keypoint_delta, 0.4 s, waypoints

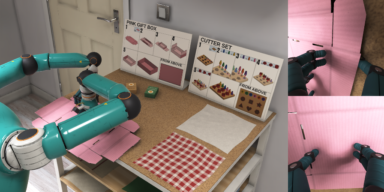R -229 872 1157, -1 100 0, -77 0 64, 90, tips 0 -54 145, 12 53 147, -12 53 147. L -284 885 1330, -22 94 -25, 60 33 73, 44, tips 0 31 130, 12 -30 131, -12 -30 131. Base. Camera 897, 0 53 85, 100 0 0

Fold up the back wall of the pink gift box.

R500511501503499495497501501t500500501i500500500m500501501 L500500500498499497503502504t500500500i500500500m500500500
